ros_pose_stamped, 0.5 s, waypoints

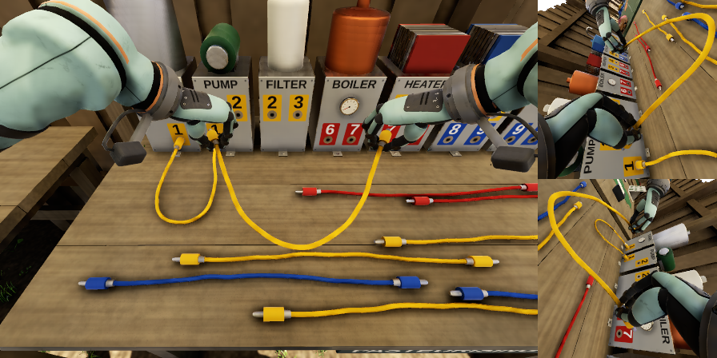R 556 -188 161, 35 -8 -93, 45 89 8, 7, tips 13 31 104, 18 49 105, 3 52 105. L 563 87 161, 35 7 -93, -42 90 -9, 7, tips 13 -28 104, 19 -45 106, 4 -49 105. Base. Head 0 27. Camera 251 0 391, 70 0 -71, 0 -100 0
right_pose: {position: {x: 0.5563, y: -0.1876, z: 0.1614}, orientation: {x: 0.233, y: 0.955, z: 0.000, w: 0.181}}
right_gripper: {position: 0.0069}
right_thumb: {thumb_x: 0.0134, thumb_y: 0.0309, thumb_z: 0.1037}
right_index: {index_x: 0.0178, index_y: 0.0489, index_z: 0.1049}
right_middle: {middle_x: 0.0029, middle_y: 0.0518, middle_z: 0.1053}
left_pose: {position: {x: 0.5632, y: 0.0865, z: 0.1613}, orientation: {x: -0.218, y: 0.959, z: -0.005, w: 0.180}}
left_gripper: {position: 0.0069}
left_thumb: {thumb_x: 0.0132, thumb_y: -0.0276, thumb_z: 0.1044}
left_index: {index_x: 0.0187, index_y: -0.0447, index_z: 0.1056}
left_middle: {middle_x: 0.0041, middle_y: -0.0494, middle_z: 0.1054}
base: {forward: 0.0000, left: 0.0000, turn_left: 0.000}
head: {pan: 0.001, tilt: 0.473}

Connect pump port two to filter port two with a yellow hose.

right_pose: {position: {x: 0.6107, y: -0.0089, z: 0.1450}, orientation: {x: 0.038, y: 0.977, z: 0.081, w: 0.192}}
right_gripper: {position: 0.0000}
right_thumb: {thumb_x: 0.0145, thumb_y: 0.0469, thumb_z: 0.0976}
right_index: {index_x: 0.0171, index_y: 0.0384, index_z: 0.1009}
right_middle: {middle_x: 0.0034, middle_y: 0.0444, middle_z: 0.1023}
left_pose: {position: {x: 0.6109, y: 0.0717, z: 0.1436}, orientation: {x: -0.039, y: 0.977, z: -0.080, w: 0.192}}
left_gripper: {position: 0.0000}
left_thumb: {thumb_x: 0.0143, thumb_y: -0.0468, thumb_z: 0.0973}
left_index: {index_x: 0.0166, index_y: -0.0316, index_z: 0.0996}
left_middle: {middle_x: 0.0035, middle_y: -0.0428, middle_z: 0.1021}
base: {forward: 0.0000, left: 0.0002, turn_left: 0.000}
head: {pan: 0.002, tilt: 0.474}
